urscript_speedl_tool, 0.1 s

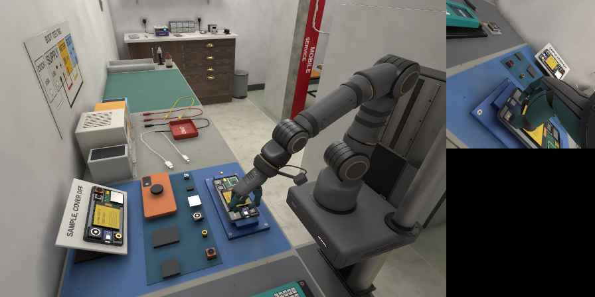R 59 469 443, 0 100 0, -94 0 -34, 7, tips 15 25 91, 15 53 92, 6 37 62. Base. Camera 503, 1 54 84, 100 -1 0

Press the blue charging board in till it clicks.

speedl(in_tool([0.002, -0.001, 0.011, 0.00, 0.00, 0.00]), a=5)
rq_move(245)
set_thumb([0.000, 0.000, 0.000])
set_index([0.007, -0.033, 0.001])
set_middle([0.000, 0.000, 0.000])
set_base([0.000, 0.000, 0.00])
